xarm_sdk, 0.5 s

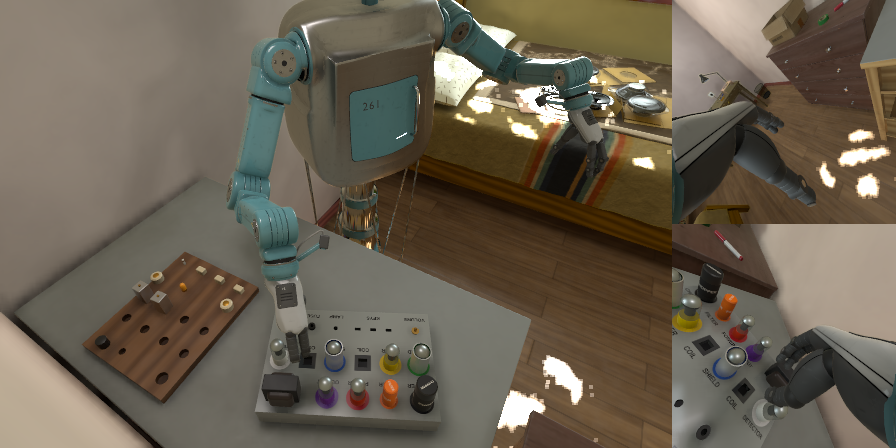R 495 -424 159, 1 -1 -100, 94 -33 2, 41, tips 15 19 124, 24 74 125, 6 75 125. L 397 423 205, 0 0 -100, -100 0 0, 96, tips 15 12 123, 21 -106 124, 4 -106 125. Base. Camera 862 -517 816, -64 32 -70, 47 88 -3
right.set_servo_cartesian([495.2, -424.0, 158.7, 179.1, 0.4, 70.7])
right.set_gripper_position(359)
right.move_thumb(14.7, 19.0, 124.3)
right.move_index(24.3, 74.4, 125.4)
right.move_middle(6.3, 74.8, 124.9)
left.set_servo_cartesian([396.5, 423.1, 205.5, -180.0, 0.0, -90.0])
left.set_gripper_position(850)
left.move_thumb(15.1, 11.9, 123.1)
left.move_index(21.2, -105.6, 124.3)
left.move_middle(4.1, -106.2, 125.3)
base.move(0.0, 0.0, 0.0)

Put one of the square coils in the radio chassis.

right.set_servo_cartesian([408.8, -546.1, 157.3, 179.2, 0.1, 56.6])
right.set_gripper_position(362)
right.move_thumb(14.8, 18.7, 124.3)
right.move_index(24.3, 74.1, 125.4)
right.move_middle(6.3, 74.9, 124.8)
left.set_servo_cartesian([396.5, 423.1, 205.4, -180.0, 0.0, -90.0])
base.move(-0.2, 0.0, 0.0)
